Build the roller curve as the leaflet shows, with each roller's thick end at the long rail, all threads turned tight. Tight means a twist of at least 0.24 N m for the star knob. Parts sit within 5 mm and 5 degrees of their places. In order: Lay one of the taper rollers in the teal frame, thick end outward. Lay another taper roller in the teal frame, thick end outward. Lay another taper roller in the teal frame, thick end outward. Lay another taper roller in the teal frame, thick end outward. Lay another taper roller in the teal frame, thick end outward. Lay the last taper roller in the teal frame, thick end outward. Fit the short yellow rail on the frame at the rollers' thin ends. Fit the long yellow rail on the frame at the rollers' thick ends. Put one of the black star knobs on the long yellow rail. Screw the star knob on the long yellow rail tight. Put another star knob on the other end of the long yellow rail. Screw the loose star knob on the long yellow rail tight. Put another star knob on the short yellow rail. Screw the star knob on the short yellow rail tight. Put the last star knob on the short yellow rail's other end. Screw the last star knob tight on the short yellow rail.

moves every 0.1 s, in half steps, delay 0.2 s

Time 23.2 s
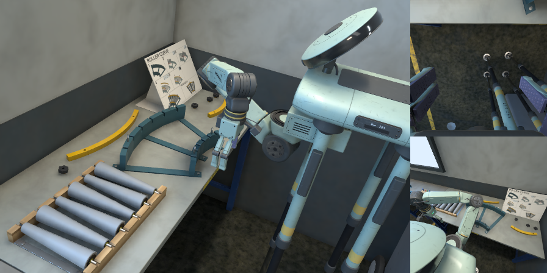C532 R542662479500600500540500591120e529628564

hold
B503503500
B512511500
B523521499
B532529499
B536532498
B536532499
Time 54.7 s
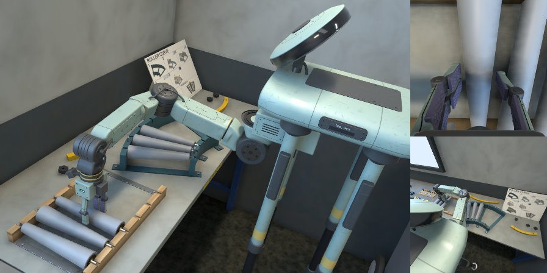C532 R445714455500600500460500408056e485649536

hold
hold
R500498500500500500476
hold
R500500500
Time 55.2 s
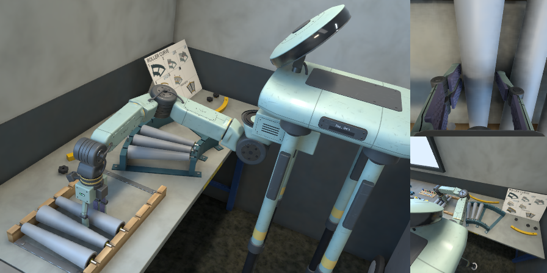C532 R445715455500600500460500408051e485650536

hold
hold
hold
hold
hold
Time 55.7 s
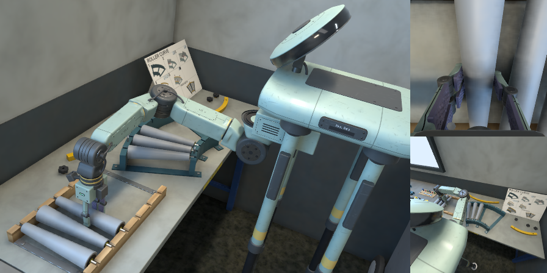C532 R445715455500600500460500408043e485649536

R500482500
R500456500
R500416500
R501388504499498502500
R508382523500486500500
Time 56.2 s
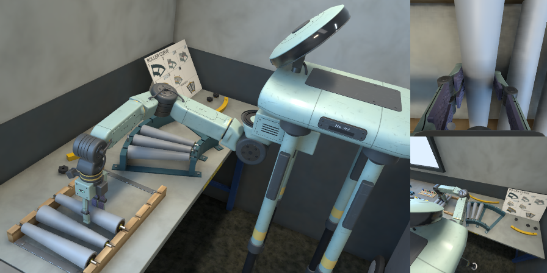C532 R445704456500600500460500408043e486646536

R519394549500468500500
R532428584498444499500e531484580
R543462612499426498500
R548486630501418498500
R551494637501412498500
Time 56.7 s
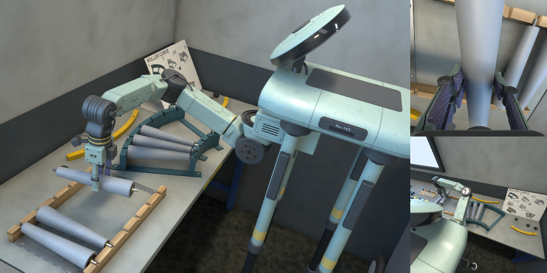C532 R452686474500600499502499400043e494638550

R551498635499412498500
R552500633499412498500e573530608
R551500635501412498500e588518602
R552500633501412498500e599502590
R552500638499410498500e611502585
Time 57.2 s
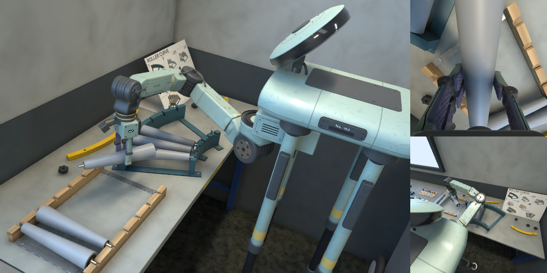C532 R465685508501600499572499430043e512645579

R553498636499412498500e619498578
R551498635498412499500e623496564
R550498633498414499500e625490550
R552500633498414499500e628492540
R553498636498412499500e625490529
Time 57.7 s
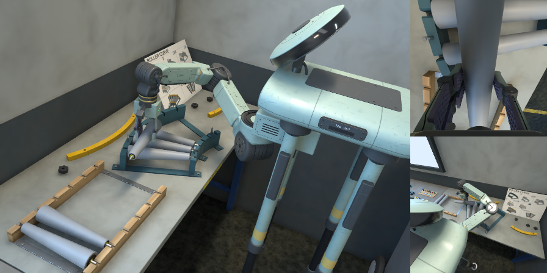C532 R478685542502600498600498501043e542645598

R553498636498410499500e619492519
R551500635498412499500e610490508
R548504630498414499500e597496503
R546512623498418501500e585500499
R537540598498436501500e565512500
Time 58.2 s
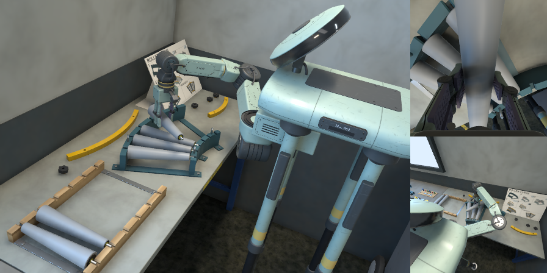C532 R491686576504600497570499571043e572644602

R525564572500454500500e546528505
R511566534500476500500
R503550511
R501526498502498501500
hold
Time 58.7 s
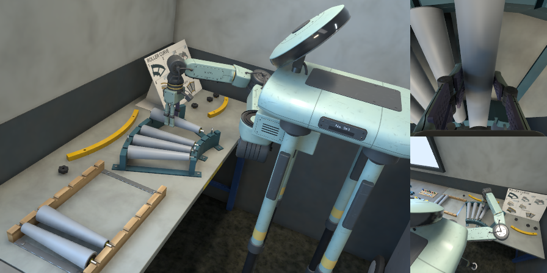C532 R496700589504600497548500588043e582650604

hold
hold
R500502500
R500508500498500499500
R501516498
R501522498
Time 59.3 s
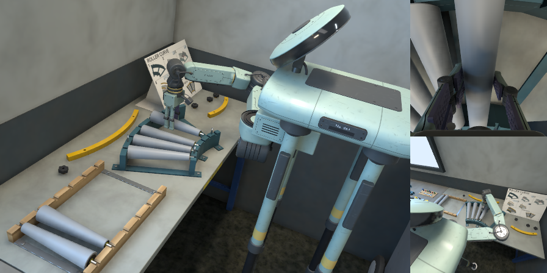C532 R496701588504600498547500588043e582651604

R501524498
R500524500
R500520500
R500512500
R500504500
